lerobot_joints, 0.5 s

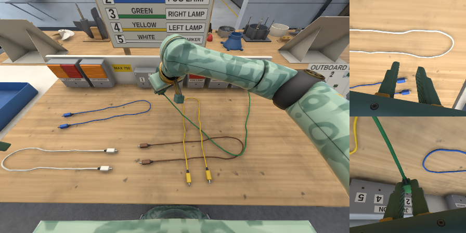R joints 94 13 -79 96 89 -94 73, 566 53 98, 40 29 -87, -60 80 0, 13. L joints 133 112 -101 130 137 -127 54, 323 470 126, 15 -3 -99, 20 98 0, 29. Torso joints 223. Base. Head 0 53. Camera 191 0 428, 60 0 -80, 0 -100 0
{"right_j1.pos": 93.5, "right_j2.pos": 13.1, "right_j3.pos": -78.6, "right_j4.pos": 95.8, "right_j5.pos": 88.8, "right_j6.pos": -94.3, "right_j7.pos": 73.0, "right_grip.pos": 12, "left_j1.pos": 133.1, "left_j2.pos": 111.6, "left_j3.pos": -100.7, "left_j4.pos": 130.5, "left_j5.pos": 136.6, "left_j6.pos": -127.0, "left_j7.pos": 53.8, "left_grip.pos": 26, "t1.pos": 223.5, "forward.pos": 0.0, "left.pos": 0.0, "turn_left.pos": 0.0, "pan.pos": -0.1, "tilt.pos": 53.3}

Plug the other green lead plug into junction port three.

{"right_j1.pos": 97.1, "right_j2.pos": 3.4, "right_j3.pos": -82.0, "right_j4.pos": 81.6, "right_j5.pos": 86.5, "right_j6.pos": -99.4, "right_j7.pos": 92.7, "right_grip.pos": 0, "left_j1.pos": 133.2, "left_j2.pos": 111.6, "left_j3.pos": -100.7, "left_j4.pos": 130.4, "left_j5.pos": 136.6, "left_j6.pos": -126.9, "left_j7.pos": 53.7, "left_grip.pos": 26, "t1.pos": 223.5, "forward.pos": 0.0, "left.pos": 0.0, "turn_left.pos": 0.0, "pan.pos": -0.1, "tilt.pos": 53.3}
